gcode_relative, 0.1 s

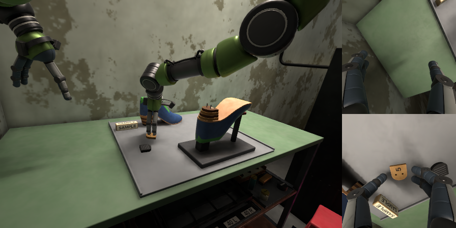R 618 -125 51, 0 0 -100, -74 68 0, 52, tips 0 -35 145, 12 35 146, -12 34 146. L 691 223 227, 25 -2 -97, -72 -67 -18, 126, tips 0 75 145, 12 -74 147, -12 -74 147. Base. Camera 96 241 342, 71 -62 -33, -64 -77 9

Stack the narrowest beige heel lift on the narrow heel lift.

T1 G91 G1 X-0.3 Y-0.5 Z-6.0 A0.0 B0.0 C0.0 S52.4
